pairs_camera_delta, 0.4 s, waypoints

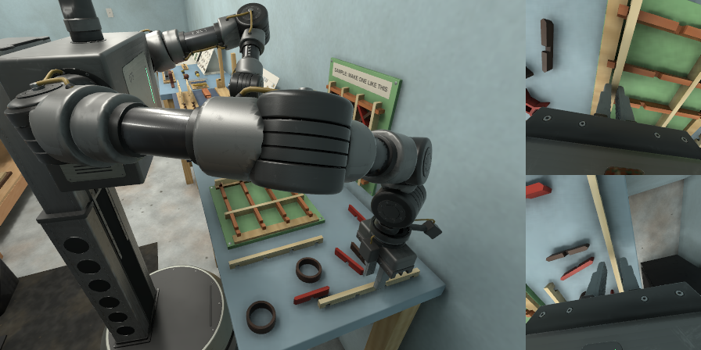R 240 218 585, 3 83 55, 30 52 -80, 24. L -40 -9 928, 4 83 55, 33 51 -79, 9. Base. Camera 563, -3 -83 -55

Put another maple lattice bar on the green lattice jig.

R: position x=+1 y=+20 z=+14 rotation rx=+0.0 ry=+0.1 rz=-0.1 | L: position x=+0 y=+14 z=+9 rotation rx=+0.3 ry=+0.5 rz=+0.1 grip=-9 | base forward=+0 left=+0 turn_left=+0.0
